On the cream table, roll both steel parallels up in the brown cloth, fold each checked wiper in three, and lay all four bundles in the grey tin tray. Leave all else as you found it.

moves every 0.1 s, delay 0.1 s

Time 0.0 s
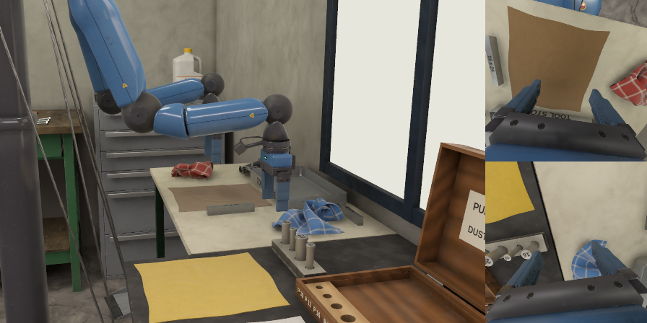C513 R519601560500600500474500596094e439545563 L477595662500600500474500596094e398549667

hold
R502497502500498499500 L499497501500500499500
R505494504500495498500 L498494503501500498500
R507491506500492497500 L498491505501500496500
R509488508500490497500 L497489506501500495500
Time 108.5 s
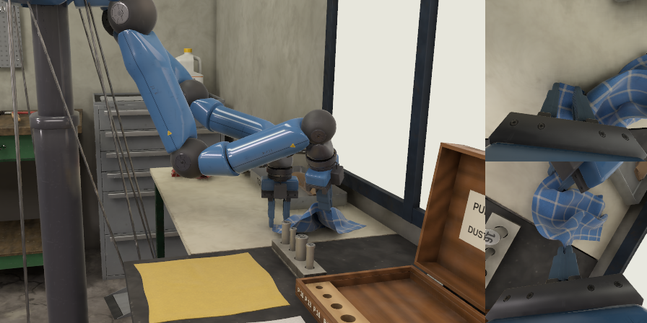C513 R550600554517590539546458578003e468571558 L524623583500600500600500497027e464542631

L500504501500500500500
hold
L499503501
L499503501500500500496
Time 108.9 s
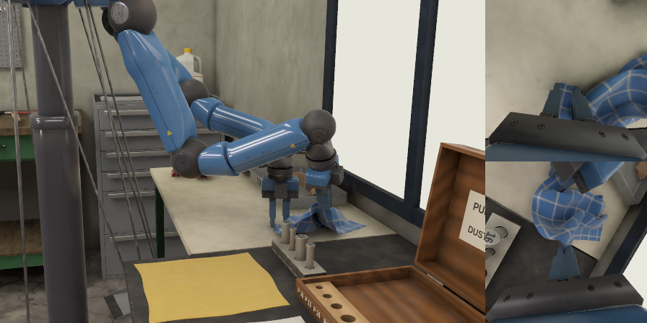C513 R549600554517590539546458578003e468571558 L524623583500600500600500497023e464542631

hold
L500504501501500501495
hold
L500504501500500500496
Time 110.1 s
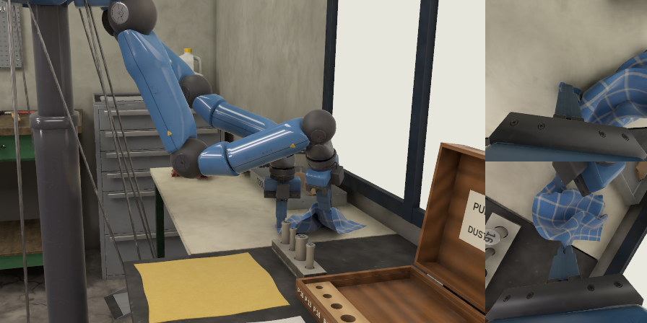C513 R550600554517590539546458578003e468571558 L526623583500600500600500497000e466539629

hold
L498504501
L495504501
L492503502
L489503502
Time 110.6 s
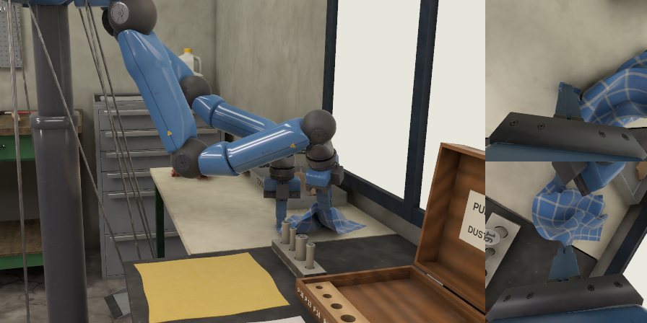C513 R550600554517590539546458578003e468571558 L525623583500600499600500497000e465540630

L487504501
L486504501
L487504501
L488504501
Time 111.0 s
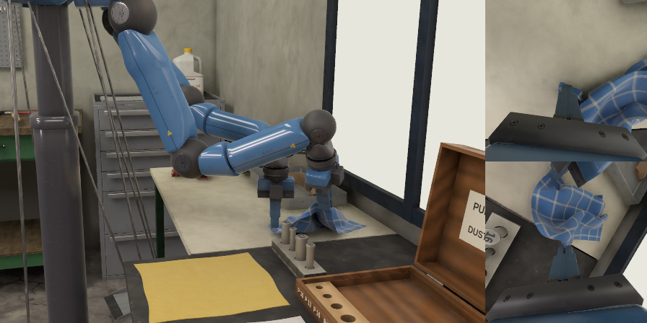C513 R550600554517590539546458578003e468571558 L521623584500600499600500497000e460547633

L490504501
L491504501
hold
L496504501
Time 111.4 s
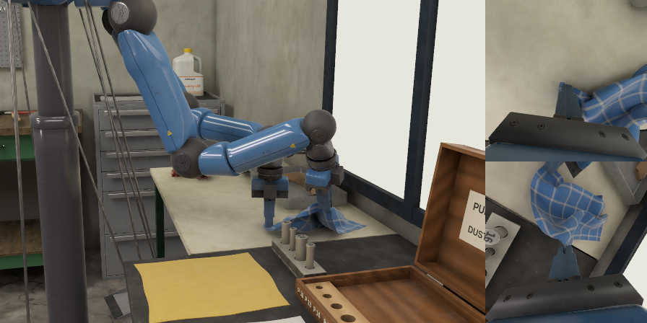C513 R550600554517590539546458578003e468571558 L517623584500600499600500497000e456551634

hold
hold
hold
L499499501
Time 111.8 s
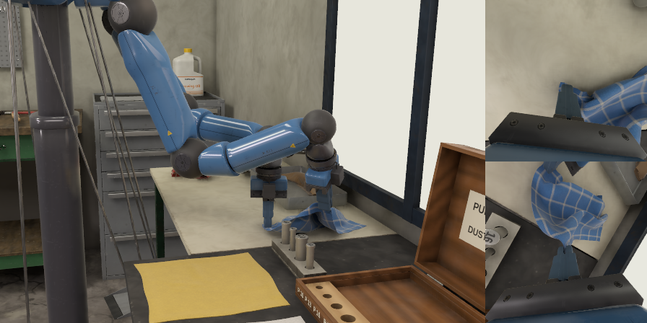C513 R550600554517590539546458578003e468571558 L517623584500600499600500497000e456552634

L499498501
L500496501501500500500
L500494501501500500540
L502494500500500500540
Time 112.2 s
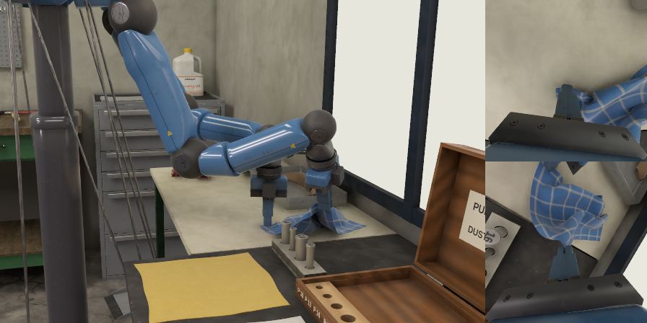C513 R550600554517590539546458578003e468571558 L517622584500600500600500497000e456552634

L504495500500500500540
L505497500500500500538
L505498500
L505498500
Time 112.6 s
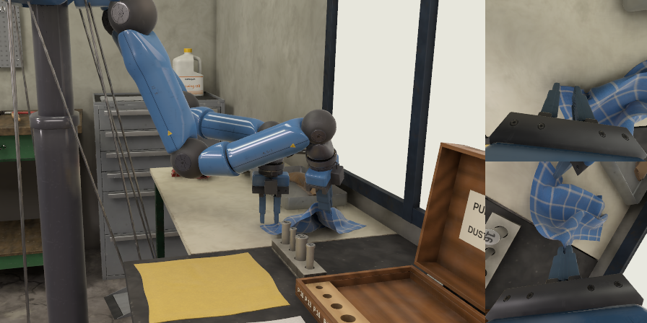C513 R550600554517590539546458578003e468571558 L518620584500600501600500497033e457551634

L504498500
hold
hold
hold
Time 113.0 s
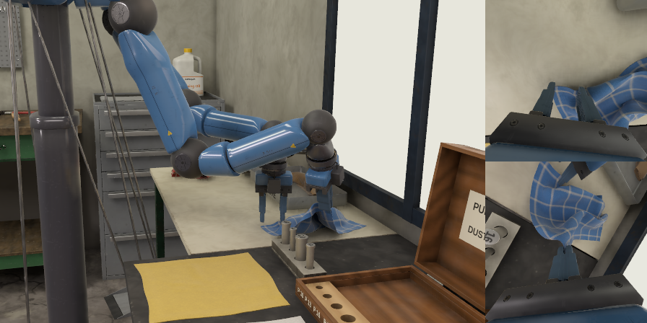C513 R550600554517590539546458578003e468571558 L520620584500600501600500497042e458549633

L500500498500495500500
L500501496500489500500
L500501495500486500500
L500501495500485500500
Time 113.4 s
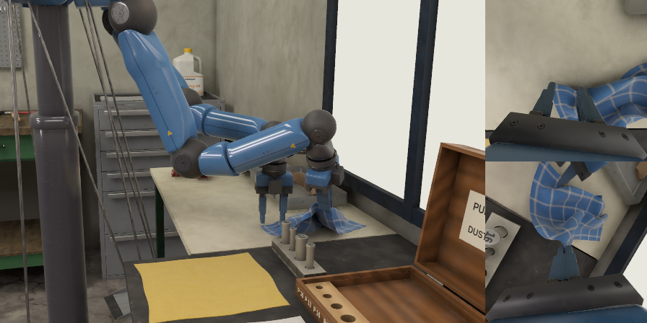C513 R550600554517590539546458578003e468571558 L520620583500600500600500508042e459548633

L500501496500487499500
L500502498499490499500
L500502499
L500503500500499500500
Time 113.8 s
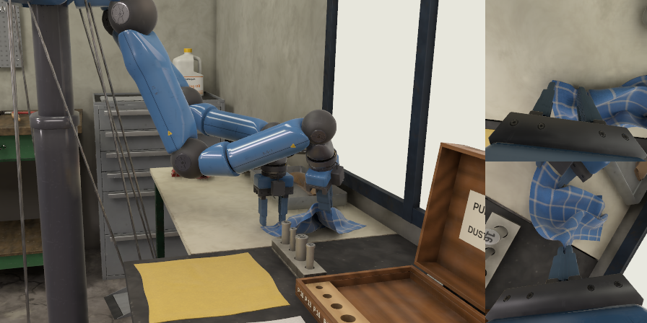C513 R550600554517590539546458578003e468571558 L520621581500600500597500526042e459547632

L499503500
L500503500
L500503500
hold
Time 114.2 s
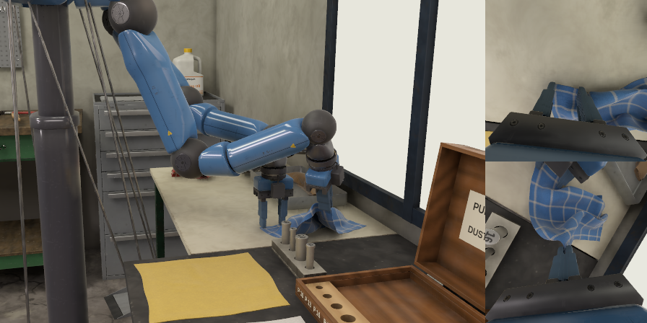C513 R550600554517590539546458578003e468571558 L520622581500600500597500526042e459547631

L500500500
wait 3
L499502500
hold
L500502500
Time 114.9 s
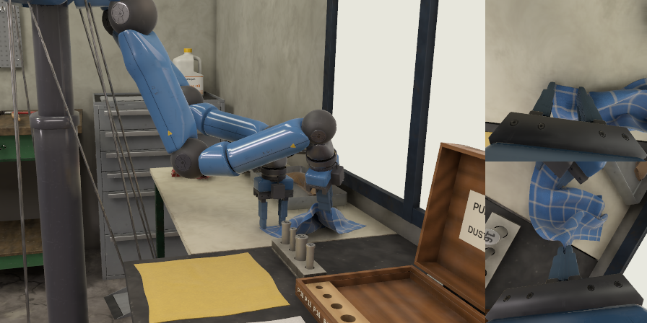C513 R550600554517590539546458578003e468571558 L520623581500600500597500526042e459546631

L500503500500500501497
L499503500500500501490
L499503501500500500490
L499503501500500500490
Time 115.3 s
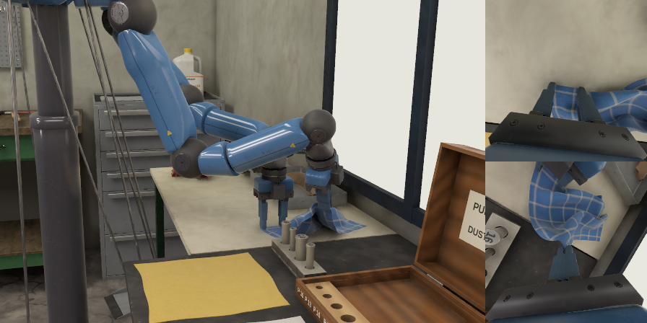C513 R550600554517590539546458578003e468571558 L520623581500600500597500526042e460546631

L499504500500500501506
hold
L499504501
hold
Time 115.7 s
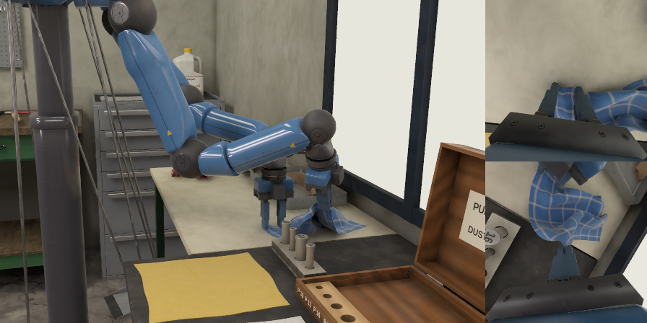C513 R550600554517590539546458578003e468571558 L520623581501600500597499526032e460546631

L500503501500500501497
hold
L500504501
hold
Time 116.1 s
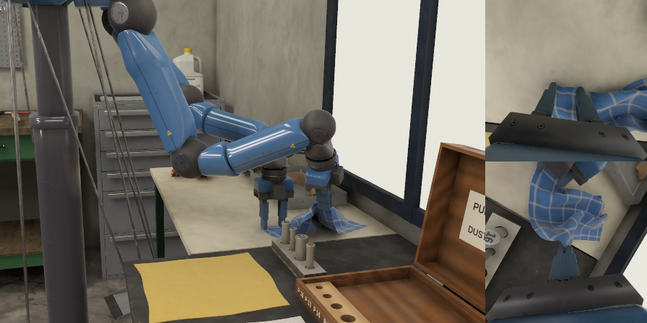C513 R550600554517590539546458578003e468571558 L520623581500600500597500526037e460546631

hold
hold
L499504501500500501496
hold
L499504501500500501497
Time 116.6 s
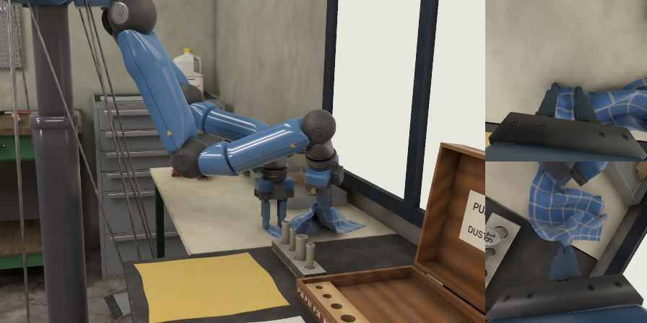C513 R550600554517590539546458578003e468571558 L521623581501600500597499526032e460545631

hold
L499504502500500501496
hold
L499504502501500501497
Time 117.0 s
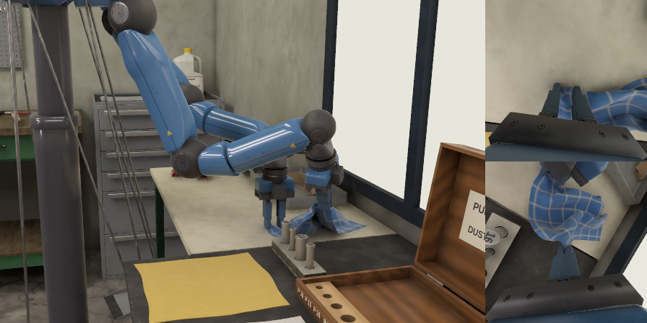C513 R550600554517590539546458578003e468571558 L521623581501600499597499526025e460545631

hold
L499504501500500501497
hold
L499505502500500501496
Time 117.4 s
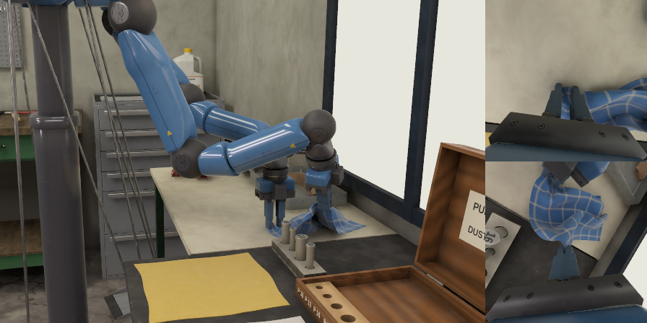C513 R550600554517590539546458578003e468571558 L521623581501600500597499526019e461545630

hold
L499504502500500501497
hold
L499504502501500501494
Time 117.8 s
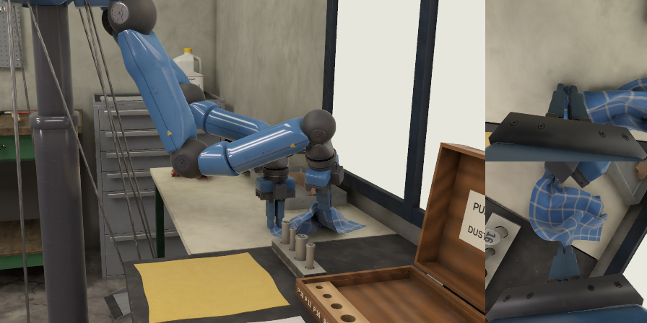C513 R550600554517590539546458578003e468571558 L521623581501600499597499526012e461545631

L500504502501500501494
L500505502500500501495
hold
L499504501
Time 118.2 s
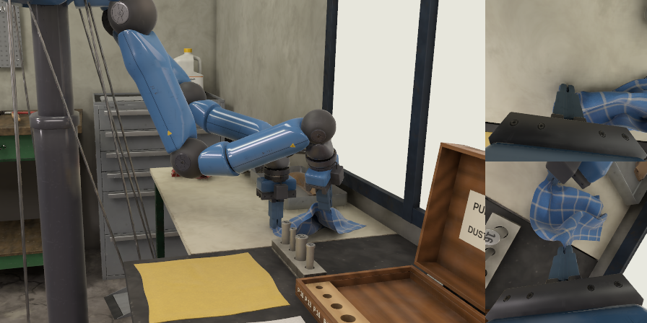C513 R550600554517590539546458578003e468571558 L522623581500600500597500526002e462544630

hold
hold
hold
R497497501501503500500 L498499505500500499500
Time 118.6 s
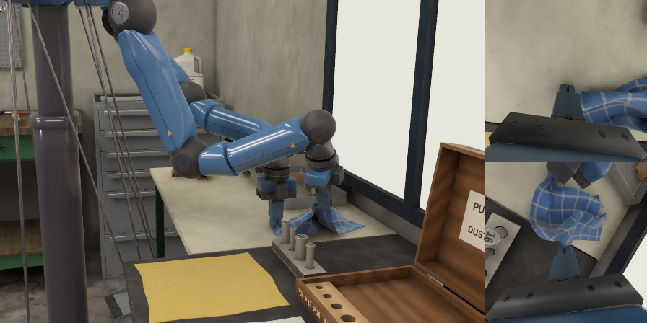C513 R550600554517590539546458578003e468571558 L522623581500600500597500526002e462544630

R494494502501507500500 L496492509498499497500
R491491503501509500500 L495484512497499496500
R488488504500511500500 L493480514497499495500
R487488504500512500500 L492478515497498494500
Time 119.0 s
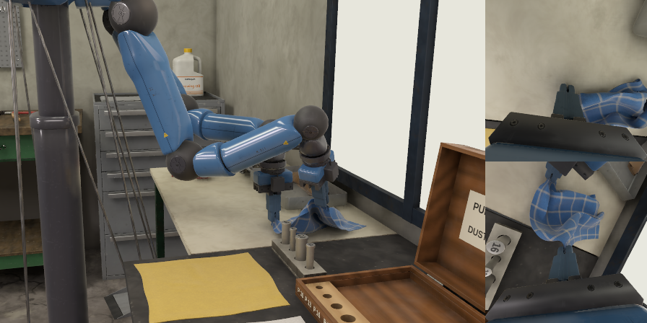C513 R547598555521590538552457573003e465573559 L521619585504600497596497527002e456553636

R488488504501512500500 L492477515496498494500
R489490503502512500500 L493478515496498494500
R489492502502511501500 L493479515497498494500
R489492501501511501500 L493479516497499494500
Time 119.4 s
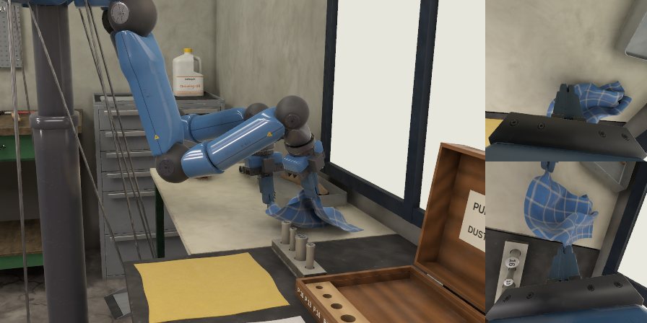C513 R541592557529589534566456560003e458575562 L517608592514598490595489531002e447563644

R489493501501512500500 L492478518496499493500
R489493501502512500500 L491477518496498492500
R489493501502512500500 L491478518497498493500
R489494500502511500500 L491480517497498493500
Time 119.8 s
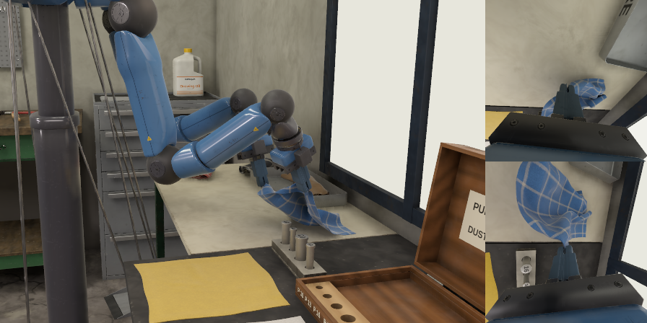C513 R536589557534589531576455546003e453577564 L514598600525595485592481534002e439569652

R491495500502509500500 L492482515497498494500
R493496500501508500500 L494485512497499495500
R494496500501506500500 L496488509498499496500
L498494505
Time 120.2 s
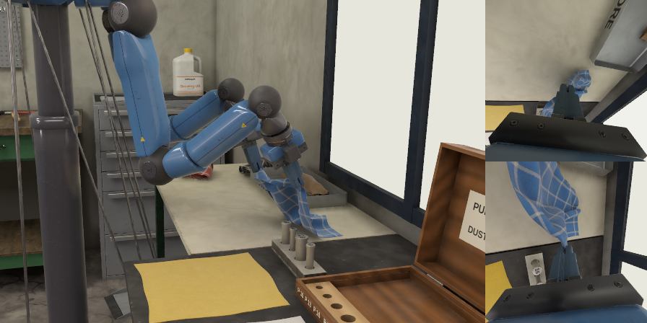C513 R533587558538588528581454535003e448578566 L511591606533592481590475536002e433573657

R499500500500501500500
L500500500
hold
R500499500
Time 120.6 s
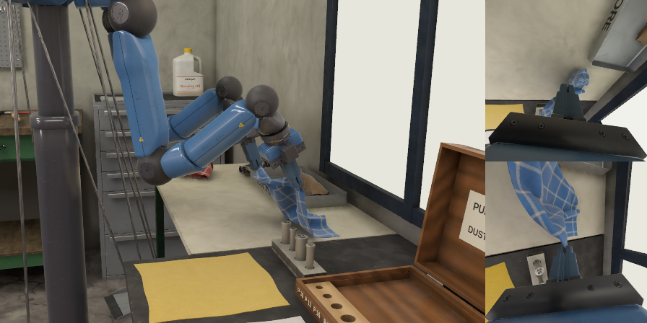C513 R532587558539588527582453533003e446578567 L511590607535592480589474537002e432574658

R500496500 L500497500
R500491500e501491500 L500491500e499492501
R500484500e500482500 L500484500e498483501
R500478500e501478500 L500478500e499479500
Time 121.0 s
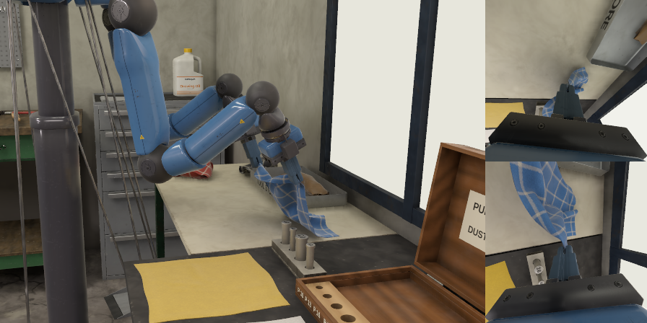C513 R532584558539588527582453533003e447577566 L511587607535592480589474537002e432572658

R499474500e503479499 L499474500e501479499
R499476500e502480499 L499476500e501480500
R500481500e500480500 L500480500e499481500
R500481500e500480500 L501481500e499480501
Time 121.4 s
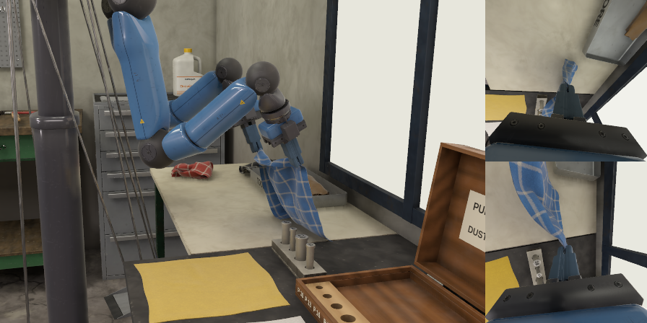C513 R532573558539588527582453533003e448567566 L510576607535592480589474537002e432563658

R500479500e500480500 L500480500e499480501
R500480500e500480500 L500480500e499480501
R500481500e500480500 L500480500e499480501
R500482500e499480500 L500482500e498481501
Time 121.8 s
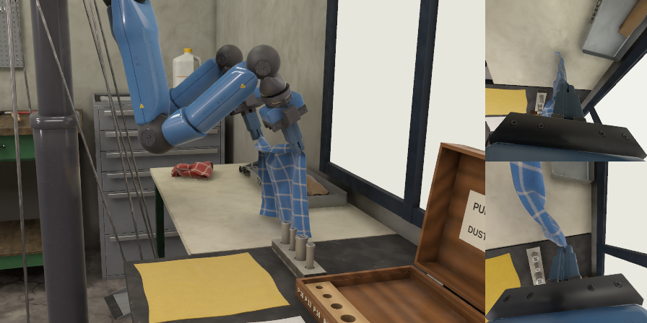C513 R532564558539588527582454533003e448558566 L511567607535592480589474537002e432553658

R500487500e497481501 L500487500e496482502
R499494500
hold
hold
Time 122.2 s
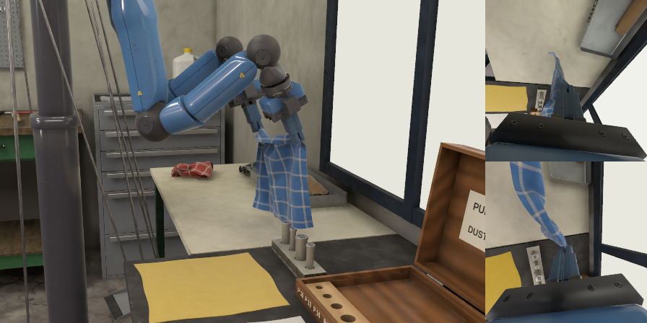C513 R532560558539588527582454533003e447551567 L511563607535592480589474537002e432546658

L500498500
hold
hold
R497499509 L498499509501500499500
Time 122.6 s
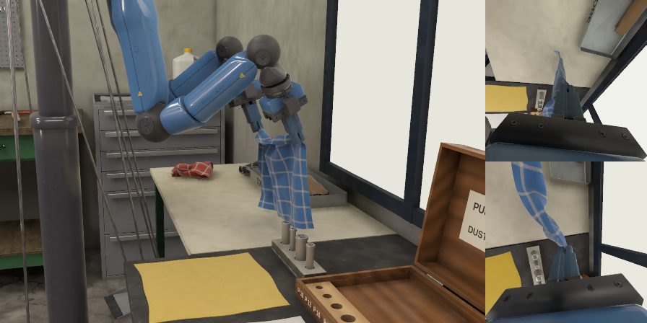C513 R532560558539588527582453533003e447551566 L511563607535592480589474537002e432547658

R494499518499501500500 L496499519502500499500
R492500525499502500500 L494499527504500499500
R491500530499502500500 L493499532505500499500
R489499534499503500500 L493499537505500499500
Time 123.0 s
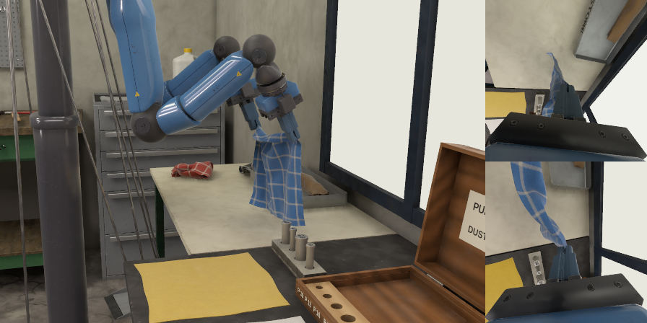C513 R530560566539588525583454532003e443552569 L509563616536592484589471536002e429548661

R488499537499503500500 L492500539506500499500
R487500540498502500500 L491499542506500498500
R487500541498503500500 L491499544506500498500
R487500542499503500500 L490499545507500499500
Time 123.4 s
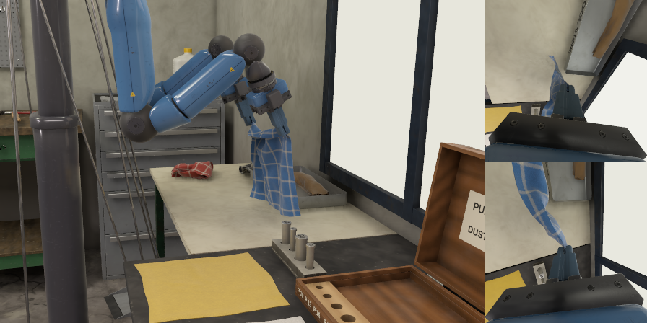C513 R525560583540589521584455530003e436552571 L506562635538592491588466533002e423550667

R486500543499503500500 L490499546507500499500
R486500543499503500500 L491500546507500499500
R487499541499502500500 L492500544507500499500
R488499539499502500500 L492499541507500499500
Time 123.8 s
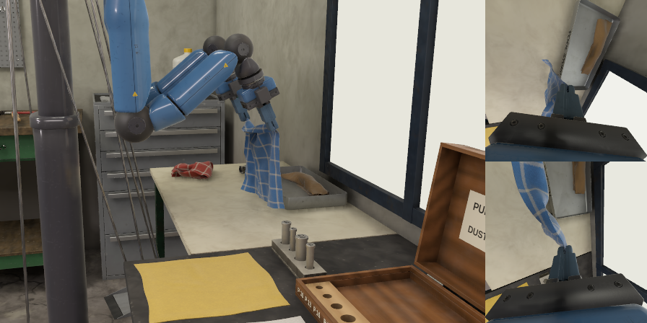C513 R520560603541590516586456527003e433552571 L503562655540592501588462529002e415552673

R489500536499503500500 L492499539506500499500
R490500532499502500500 L493499535505500499500
R491500529499502500500 L494499530505500498500
R492500523 L495499524504500499500
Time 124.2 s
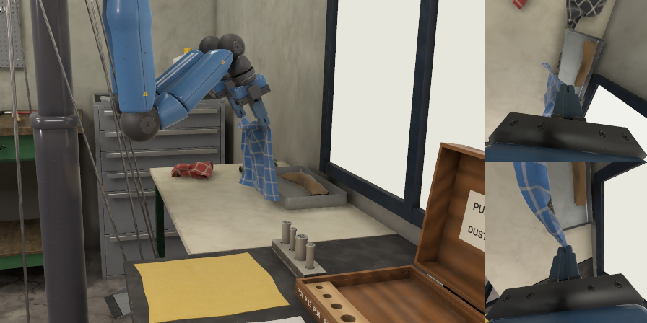C513 R516560617542590513586456525003e436552573 L500562671541591507587458526002e409552675

R494500517500501500500 L496499518503500499500
R497499509 L498499510
L499500503501500500500
hold
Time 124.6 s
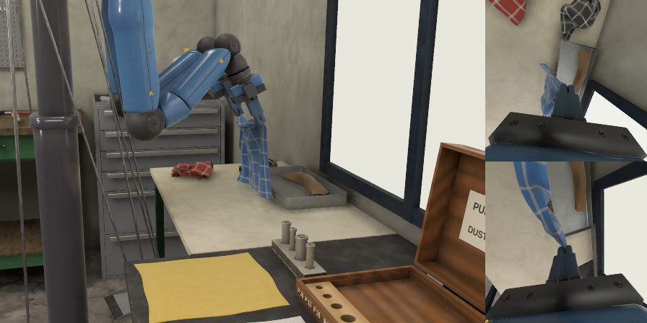C513 R514560625542590512587456523003e438552575 L499562679543590511586456524002e406552676

hold
hold
R500500500
hold
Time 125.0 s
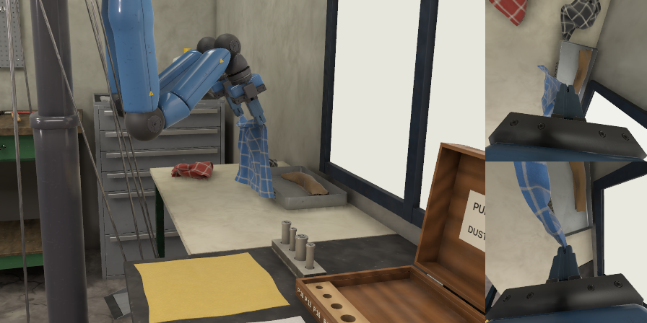C513 R514560625542590512587456523003e438552575 L499562679543590511586456524002e406552676

hold
hold
hold
hold
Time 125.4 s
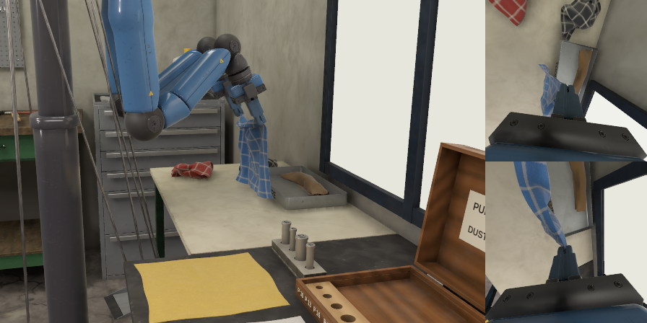C513 R514560625542590512587456523003e438552575 L499562679543590511586456524002e406552676

hold
hold
hold
hold
